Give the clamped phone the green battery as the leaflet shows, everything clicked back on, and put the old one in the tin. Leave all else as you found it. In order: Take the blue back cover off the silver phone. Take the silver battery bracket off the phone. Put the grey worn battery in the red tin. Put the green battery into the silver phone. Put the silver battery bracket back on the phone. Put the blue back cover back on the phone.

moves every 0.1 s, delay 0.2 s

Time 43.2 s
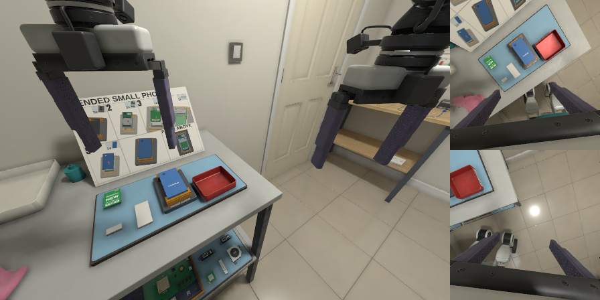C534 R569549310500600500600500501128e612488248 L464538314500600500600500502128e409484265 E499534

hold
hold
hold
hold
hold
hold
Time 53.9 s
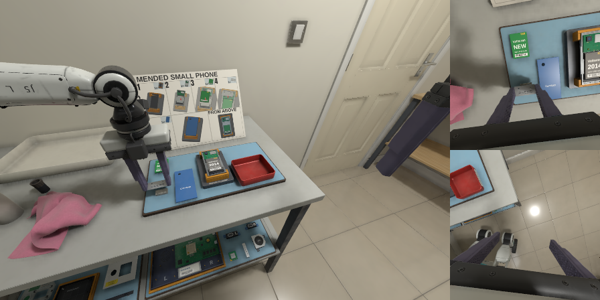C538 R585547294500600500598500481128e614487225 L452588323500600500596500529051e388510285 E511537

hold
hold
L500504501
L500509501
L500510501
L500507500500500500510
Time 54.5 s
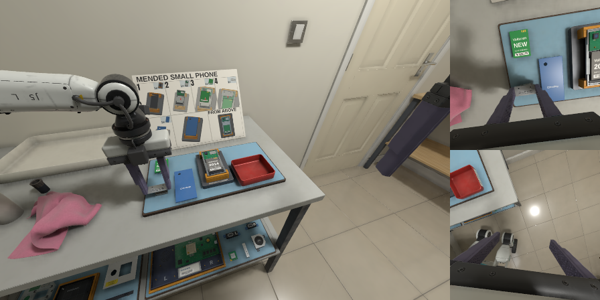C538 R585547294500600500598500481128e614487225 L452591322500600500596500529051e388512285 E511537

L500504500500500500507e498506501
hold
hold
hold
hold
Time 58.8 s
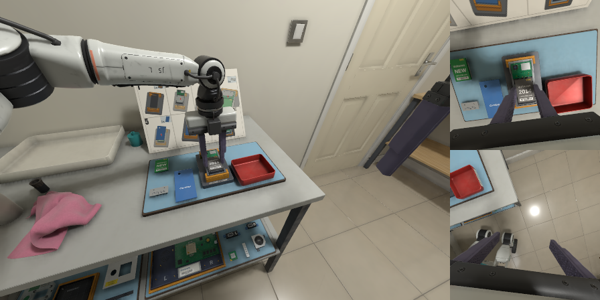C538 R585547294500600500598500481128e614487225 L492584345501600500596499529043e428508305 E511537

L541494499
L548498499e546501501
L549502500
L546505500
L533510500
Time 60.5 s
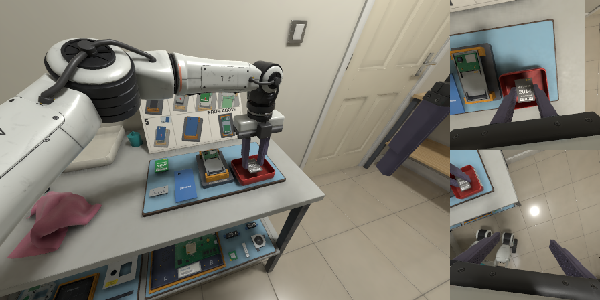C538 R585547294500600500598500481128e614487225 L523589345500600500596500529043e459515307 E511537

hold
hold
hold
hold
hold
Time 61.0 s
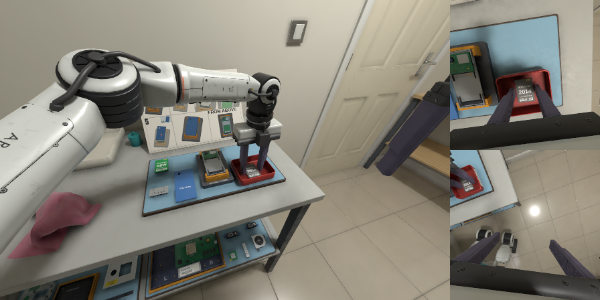C538 R585547294500600500598500481128e614487225 L523594345500600500596500529050e459517307 E511537

hold
L500492500
L499483500
L496474500
L490470500
L475476502
L460487503500500500504e462485500
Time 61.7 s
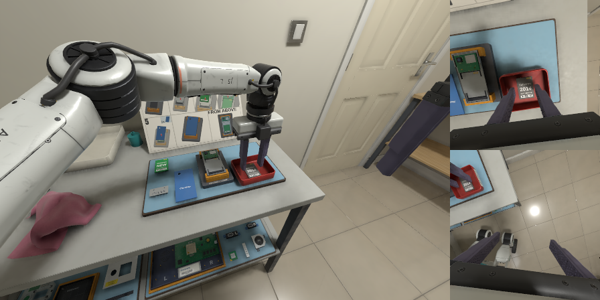C538 R585547294500600500598500481128e614487225 L522587345500600500596500529050e458514306 E511537

L451495504e455487499
L449499503
L449500503
L449500504
L449500504
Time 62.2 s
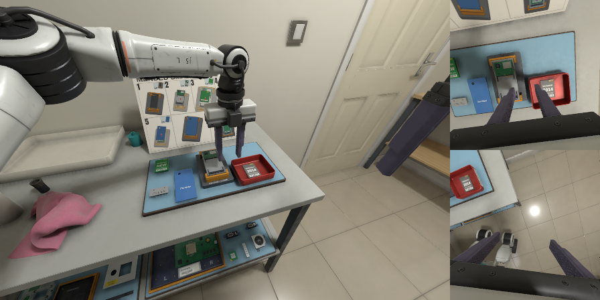C538 R585547294500600500598500481128e614487225 L501581346500600500596500529050e438507306 E511537

L449500504e461500490
L450500503e463500488
L450500503e464503487
L449500504e466505486
L450501503e468506485
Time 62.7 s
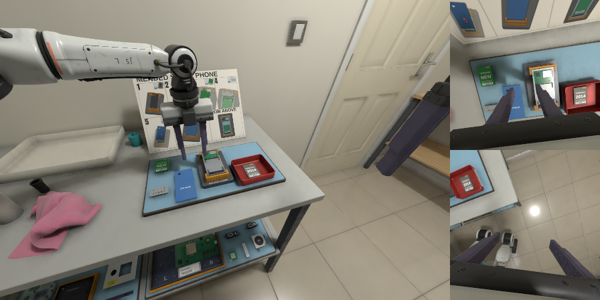C538 R585547294500600500598500481128e614487225 L473581348501600500596499529054e415507301 E511537

L454507503e472509487
L461514503e477511490
L475519502e485510494
L489519501e494508499
L497512500e498504500
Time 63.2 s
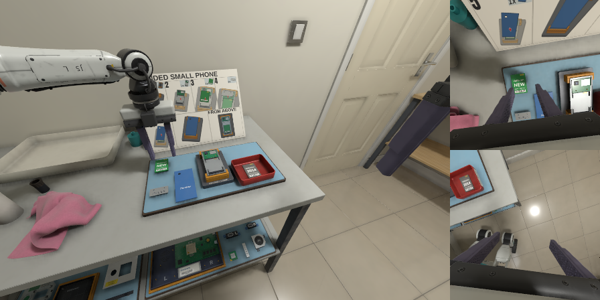C538 R585547294500600500598500481128e614487225 L448584350501600500596499529054e398512294 E511537

hold
L500500500
L500500500500501500500
hold
hold
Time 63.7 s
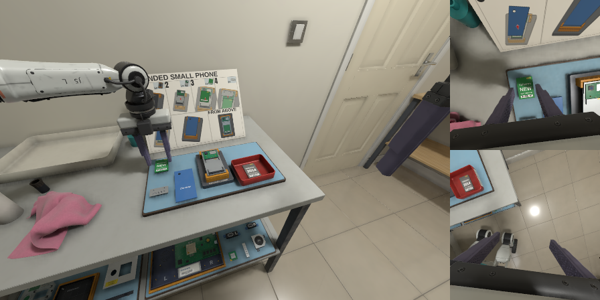C538 R585547294500600500598500481128e614487225 L445589350500600500596500529054e396514294 E511537

L501505500500499500500
L502510500
L501510500500499500500
L500507500
L500504500
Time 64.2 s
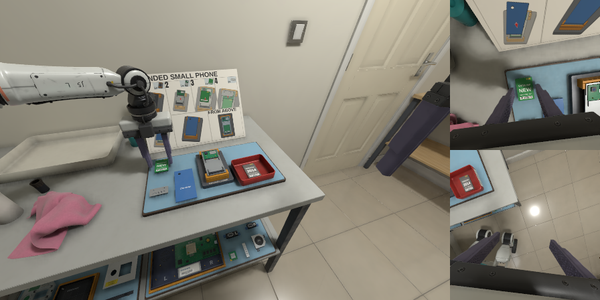C538 R585547294500600500598500481128e614487225 L445592350500600500596500529054e396515294 E511537

hold
hold
L500500500500500500485
hold
hold
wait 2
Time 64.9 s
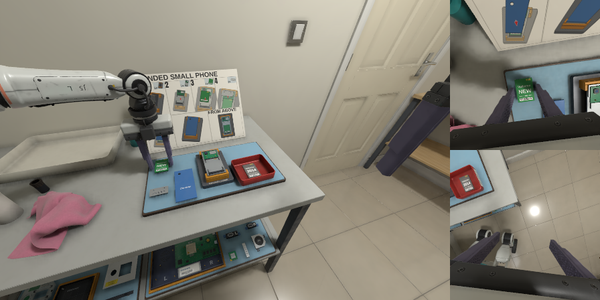C538 R585547294500600500598500481128e614487225 L445593350500600500596500529054e396516294 E511537

hold
L500500500500500500495
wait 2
L500491500
L502480500
L513472499
L525470497
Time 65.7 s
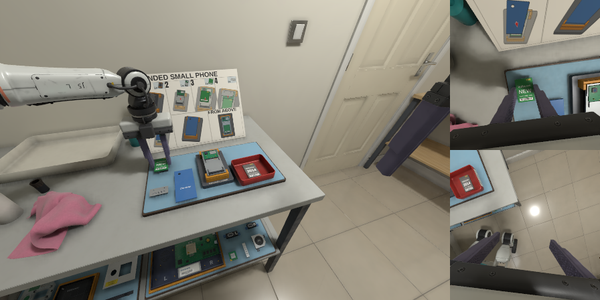C538 R585547294500600500598500481128e614487225 L445590350500600500596500529043e396515294 E511537

L539480495e525484509
L550492494e532487513
L554499493e535492515
L554500493e536494514
L554501493500501499500e538496513
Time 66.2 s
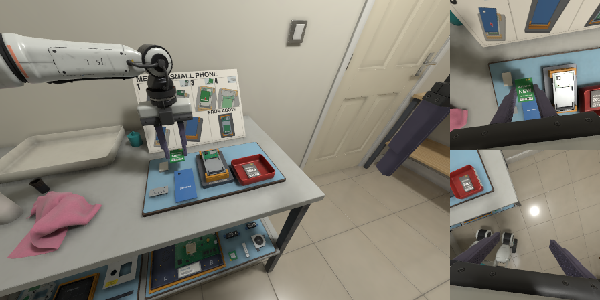C538 R585547294500600500598500481128e614487225 L464580348500600500596500529043e406508298 E511537

L552503494e538498511
L539507495
L524510497
L511507499
hold
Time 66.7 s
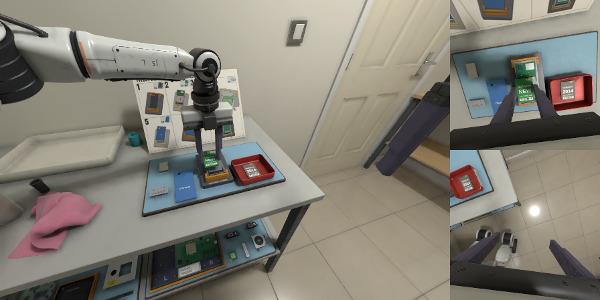C538 R585547294500600500598500481128e614487225 L490583344500600499596501529043e426507304 E511537

L500500500
hold
hold
hold
L499500500
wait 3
L500504500
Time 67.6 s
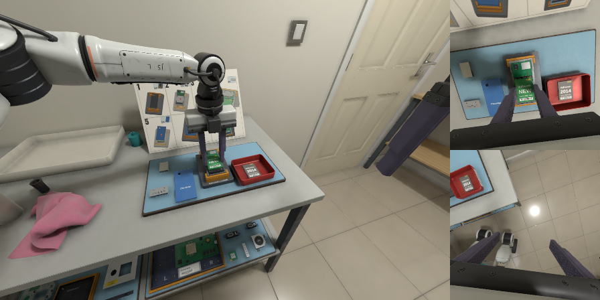C538 R585547294500600500598500481128e614487225 L491584344500600500596500529043e428507305 E511537

L500508500
L500509500
L500507500
L500505500
L500504500
L500503500
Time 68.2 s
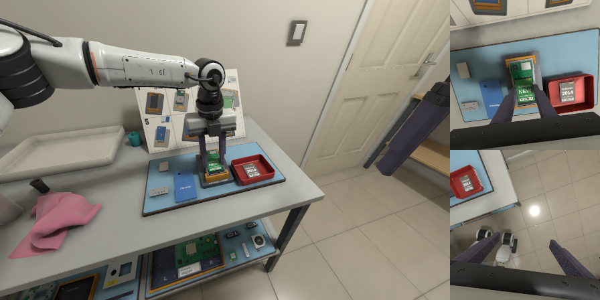C538 R585547294500600500598500481128e614487225 L491587345500600500596500529043e428509306 E511537

L500501500
hold
hold
L500501500500499500510
L500501500500499500508
L500501500500500500500
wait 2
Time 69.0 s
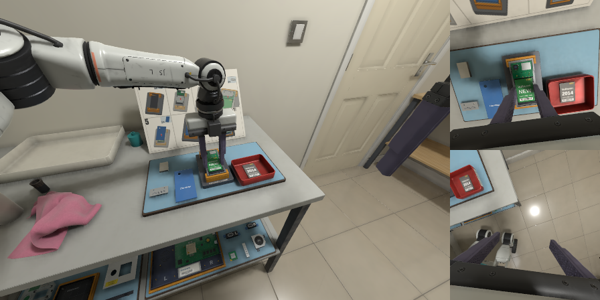C538 R585547294500600500598500481128e614487225 L491587345500600500596500529043e428509306 E511537

hold
L500495500
L499487499
L490484494500500500511
L475487486
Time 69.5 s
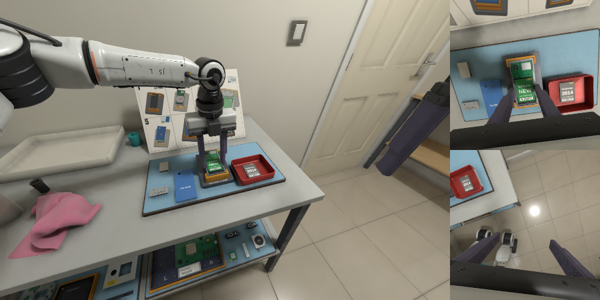C538 R585547294500600500598500481128e614487225 L491585344500600500596500529051e428509305 E511537

L463492480
L455497475e454495480
L452499473e452498476
L452500473e452503474
L454504474
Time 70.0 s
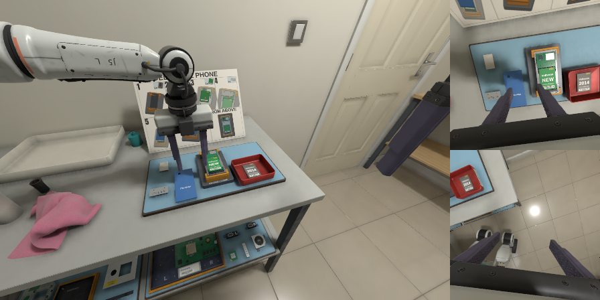C538 R585547294500600500598500481128e614487225 L474580335500600500596499529062e412505299 E511537

L457511476
L467518482
L482522490
L494518496
L499509499
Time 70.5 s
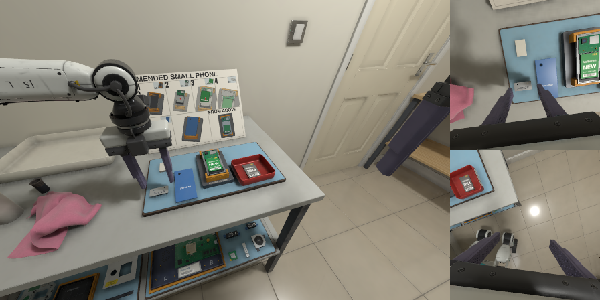C538 R585547294500600500598500481128e614487225 L453586323501600500596499529062e389511285 E511537

hold
L500500500
hold
L500502501500501500500
L500507501
L500510500
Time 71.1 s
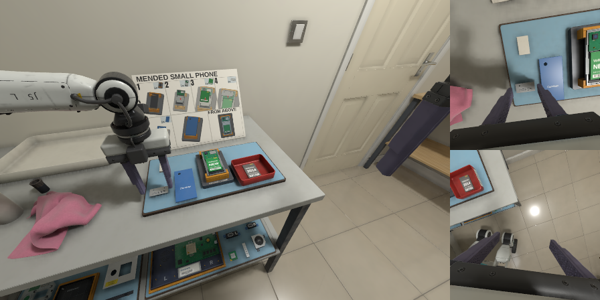C538 R585547294500600500598500481128e614487225 L452590322500600500596500529062e387513285 E511537

L500509500
L500506500
L500503500
hold
hold
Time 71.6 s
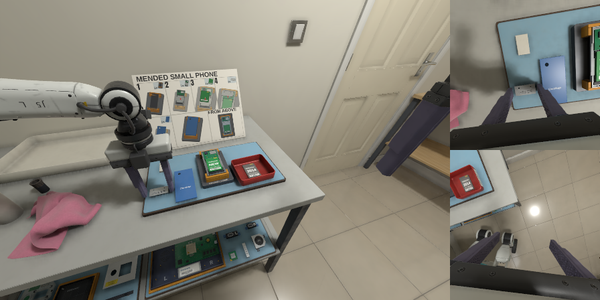C538 R585547294500600500598500481128e614487225 L452594322500600500596500528062e387514286 E511537

L500500500500500500479
hold
hold
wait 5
L500493500
L501484501e501491497
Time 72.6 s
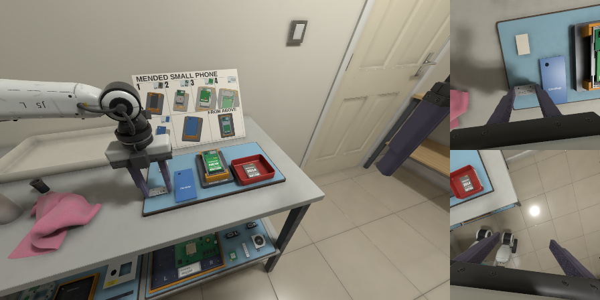C538 R585547294500600500598500481128e614487225 L452594322500600500596500528051e387515286 E511537

L505474504
L511470509
L522477518
L531488525
L536496528
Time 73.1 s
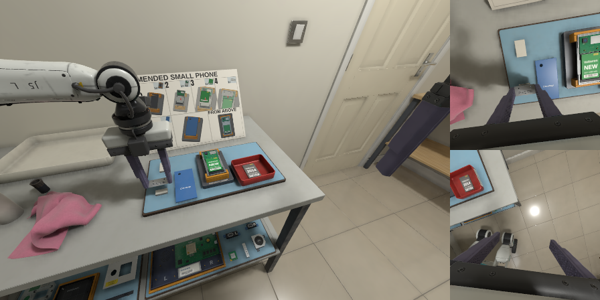C538 R585547294500600500598500481128e614487225 L454584324500600500596500528051e390510286 E511537

L537499529e540493522
L537500530e541495520
L538501531
L537502530
L534503528
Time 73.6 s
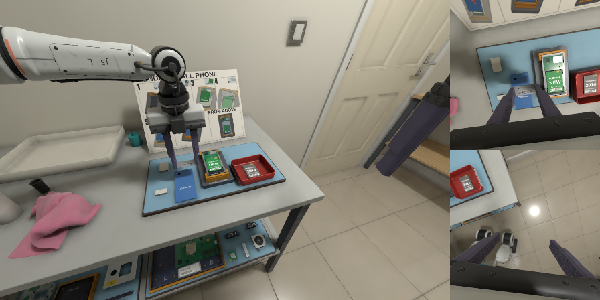C538 R585547294500600500598500481128e614487225 L473580339499600499596501528051e411506299 E511537

L525506521
L514509512
L506507506
hold
hold
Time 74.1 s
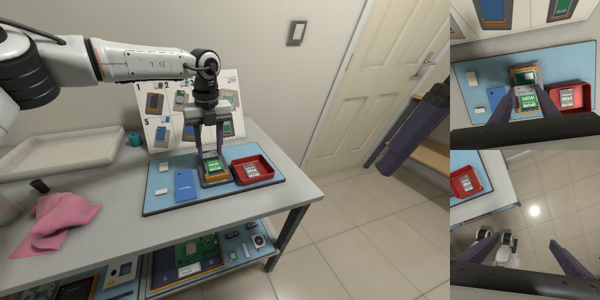C538 R585548294500600500598500481128e614487225 L489583351500600499596501528051e430510306 E511537

L499500500
L499501500
L500505500500499500500
L500509500
L499510501
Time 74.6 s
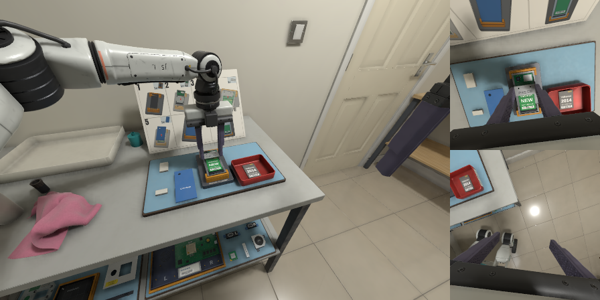C538 R585547294500600500598500481128e614487225 L489584352500600500596500528051e430510306 E511537

L499508501
L499509500
L499511500
L499511500
L499510500
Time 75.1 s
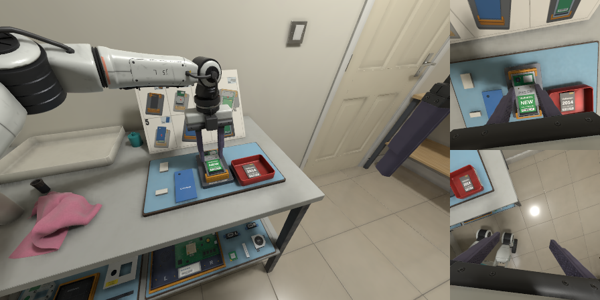C538 R585548294500600500598500481128e614487225 L489587352500600500596500529051e430511307 E511537

L499506500
L499503500
L499500500
L499498500
hold
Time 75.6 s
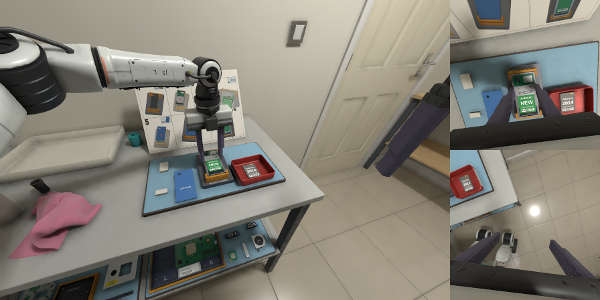C538 R585548294500600500598500481128e614487225 L489587352500600500596500529051e429511307 E511537

hold
L499499500
L499501500
hold
hold
L499501500500500500510
L499501500500500500509
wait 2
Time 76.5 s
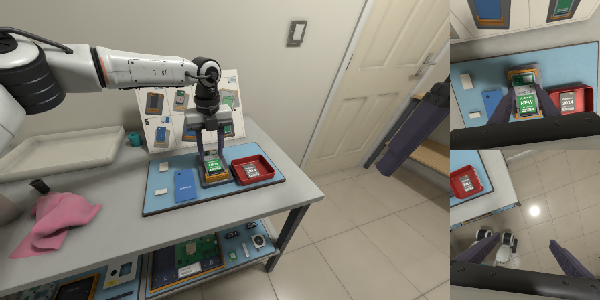C538 R585548294500600500598500481128e614487225 L489587352501600500596499529051e429511307 E511537

hold
hold
L500496500
L500488499
L494484493500500500510e493489494
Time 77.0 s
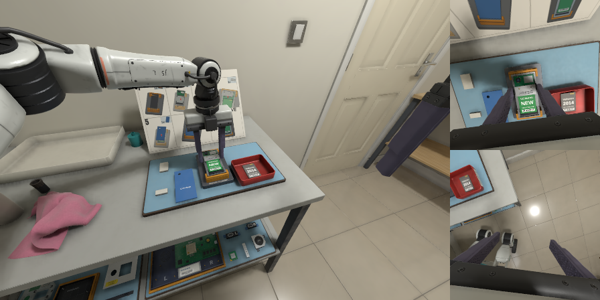C538 R585547294500600500598500481128e614487225 L489587352500600500596500529060e429511307 E511537

L483487482e479486489
L474492471
L468496464
L467504464
L471514467
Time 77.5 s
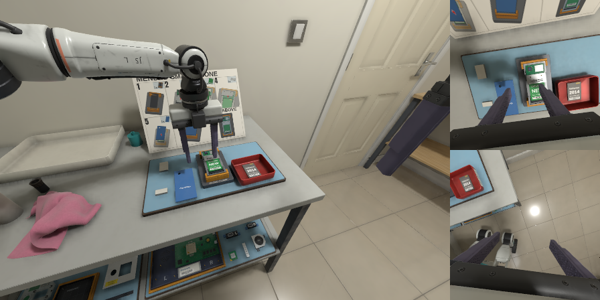C538 R585547294500600500598500481128e614487225 L481580343501600501596499529070e420506302 E511537

L479521476
L489522488e489506497
L496518495e498503501
hold
hold
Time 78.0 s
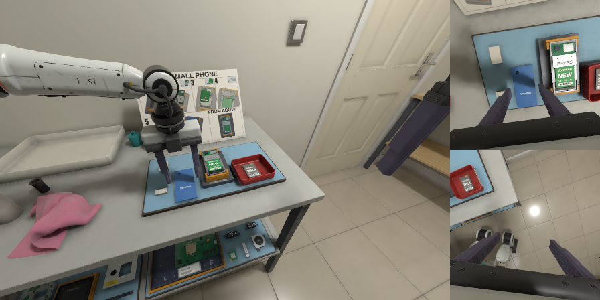C538 R585547294500600500598500481128e614487225 L469589330501600500596499529070e404508296 E511537

L500500500
hold
L500503500
L500508501
L500510501
L500509501
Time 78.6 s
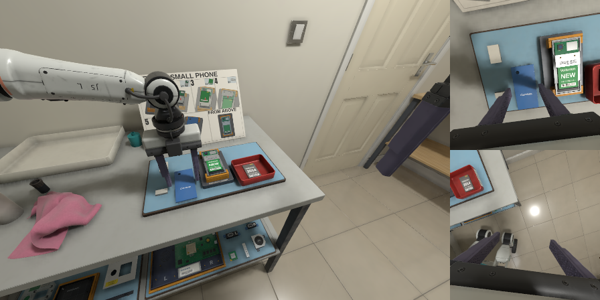C538 R585547294500600500598500481128e614487225 L469591330500600500596500529070e404508296 E511537

L500506500500501500500
hold
hold
L500500500500500500478
hold
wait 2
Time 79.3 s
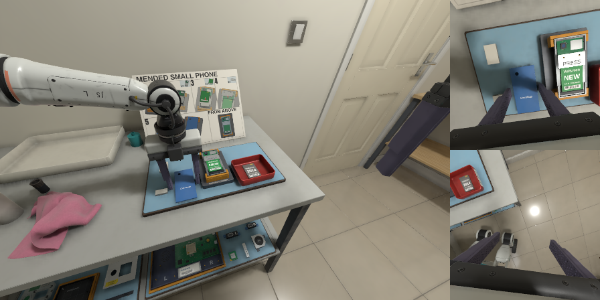C538 R585547294500600500598500481128e614487225 L469595330500600500596500528070e404510297 E511537

hold
hold
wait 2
L500492500
L501483501
L506473505
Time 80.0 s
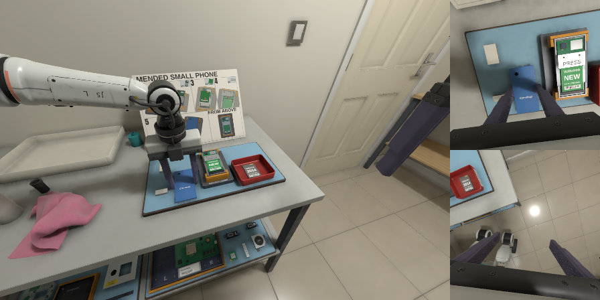C538 R585547294500600500598500481128e614487225 L469594330500600500596500528059e404510297 E511537

L512469509
L522476518
L531487527e537494514
L535497530e543498516
L534501529501499500500
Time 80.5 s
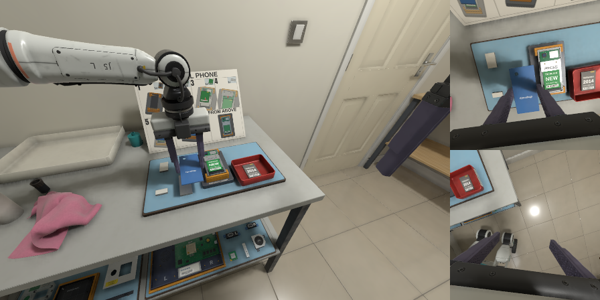C538 R585547294500600500598500481128e614487225 L476581336500600499596500528059e410506298 E511537

L526506523
L516510514
L507508507
hold
hold
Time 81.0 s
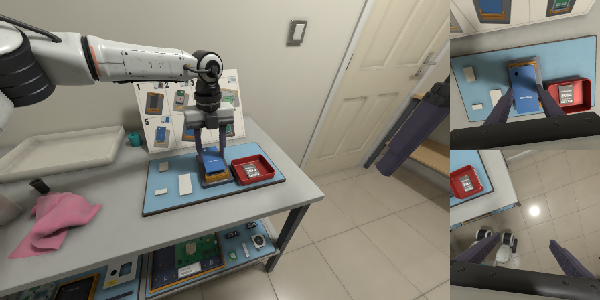C538 R585547294500600500598500481128e614487225 L490584348500600499596500529059e429508305 E511537

hold
L500504500
L500509500
L500511500
L500509500
L500510500
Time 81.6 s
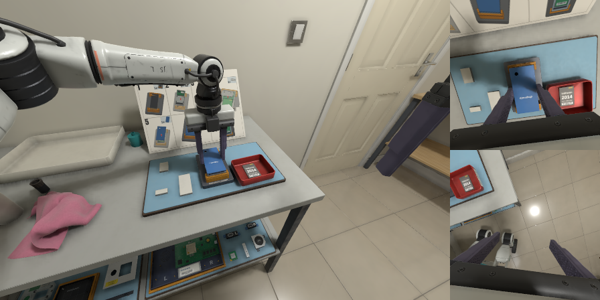C538 R585547294500600500598500481128e614487225 L490586348500600500596500529059e429509306 E511537

L500512500
L499513500
L499511500
L499507500
L499503500
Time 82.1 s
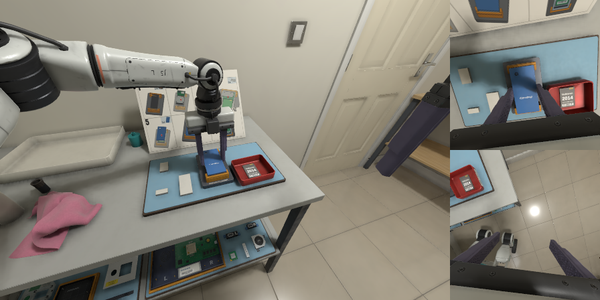C538 R585547294500600500598500481128e614487226 L490587349501600500596499529059e429510307 E511537

L499500500
L500498500
hold
hold
L500499500
L499501500
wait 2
